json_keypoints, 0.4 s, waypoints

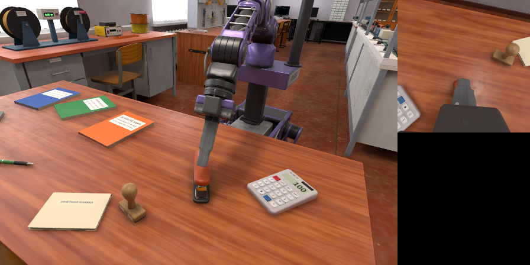R 828 188 101, 54 12 -83, 22 -98 0, 0. Camera 1173 395 399, -73 -47 -49, -56 83 4
{"arm": {"points": [763.3, 173.4, 200.6, 825.8, 197.7, 100.6, 830.2, 178.2, 100.6]}}

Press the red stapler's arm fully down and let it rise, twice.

{"arm": {"points": [760.4, 172.5, 209.8, 822.7, 196.8, 109.7, 827.1, 177.3, 109.7]}}
